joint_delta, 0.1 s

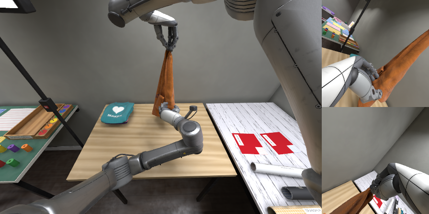R joints 132 20 -114 67 104 -104 121, 712 -52 543, 9 -21 -97, 37 -90 23, 0, tips 19 51 132, 26 59 137, 7 54 134, -11 52 131. L joints 42 -2 -60 93 -44 -109 154, 628 -71 269, 92 -24 -31, -25 -97 0, 33, tips 15 -26 134, 25 -75 135, 7 -75 135, -12 -76 131. Torso joints 748. Base. Camera 141 -3 676, 76 -2 -65, -3 -100 0

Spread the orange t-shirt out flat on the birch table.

R501500500499500499499500t501516492i497485493m500496498r500500500 L515504500486516502510500t500500500i500500500m500500501r500500500 T499 B500500500
